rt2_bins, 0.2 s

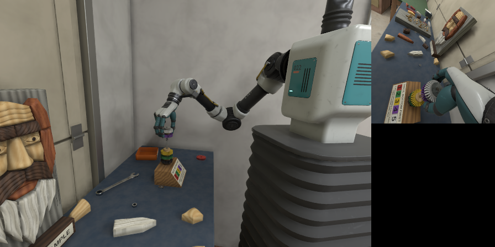R 446 -283 1053, 0 0 -100, 73 69 0, 49, tips 15 13 124, 24 78 126, 6 78 125, -10 42 56, -22 41 52. Base. Camera 494 480 1275, -17 -96 -23, -99 16 4

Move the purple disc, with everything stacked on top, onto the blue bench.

0 143 140 131 128 128 128 164 128 128 128 128 128 128 128 128 128 128 128 128 128 128 128 128 128 128
